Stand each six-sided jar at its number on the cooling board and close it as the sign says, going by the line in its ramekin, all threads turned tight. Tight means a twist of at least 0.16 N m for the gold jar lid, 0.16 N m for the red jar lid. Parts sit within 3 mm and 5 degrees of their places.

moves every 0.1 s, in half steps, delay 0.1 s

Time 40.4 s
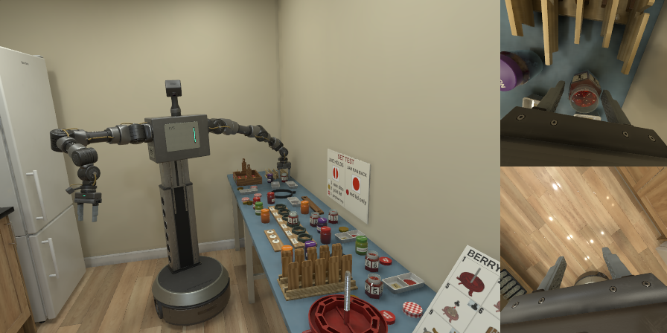C512 R306622563493597475404500528068e264534612 L563659840500600500600500506069e515559804

hold
hold
L500500502
hold
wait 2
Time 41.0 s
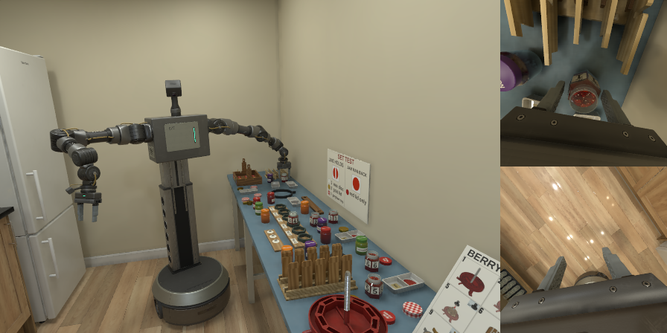C512 R306622563493597475404500528068e264534612 L563659840500600500600500506069e515560804

L500500500500500500472
hold
hold
hold
hold
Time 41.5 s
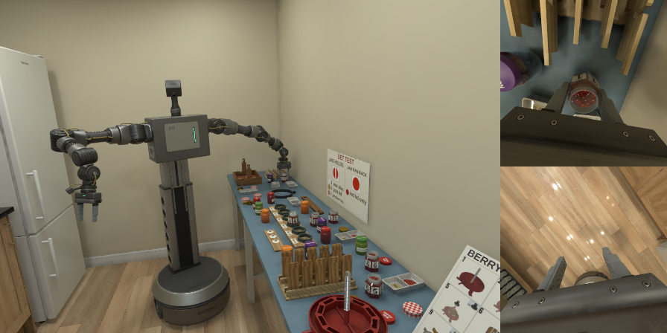C512 R306622563493597475404500528068e264534612 L563659840500600500600500506052e515560804

hold
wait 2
Le506488499
L500490498
L502464498500502500500
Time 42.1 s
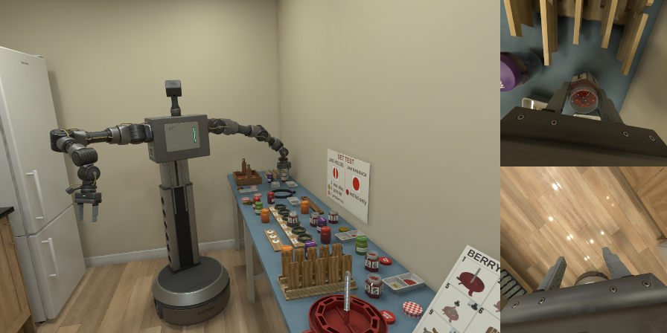C512 R306622563493597475404500528068e264534612 L563659840500600500600500506051e515559804

L502438491
L494430473500506500500
Re500500502 L484432454500512502500e499384506
L485436440500518502500
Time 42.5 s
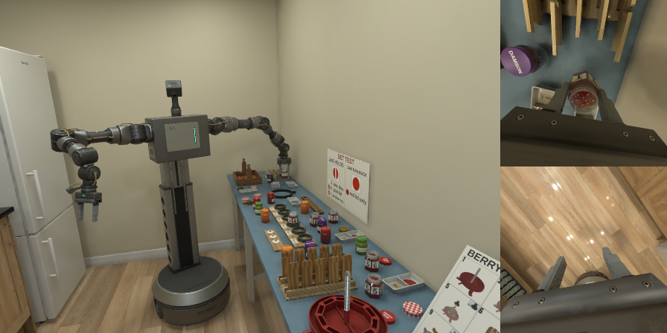C512 R307622564493597475404500528068e264534612 L563648836501600499600499503051e518540804

L487448413500524502500
L488462386498530500500
L484474377500532500500
L481484375500532500500
